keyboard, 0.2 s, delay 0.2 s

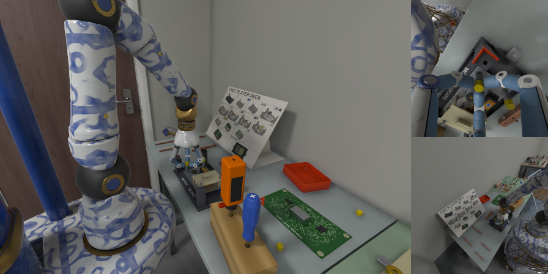R -68 388 620, -2 100 1, 83 2 55, 17, tips 0 -17 132, 14 8 132, -14 8 132. Base. Camera 437, 0 40 92, 100 0 0

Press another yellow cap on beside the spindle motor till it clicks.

> a1 r10 w1 l1 z3 index 1 1 1
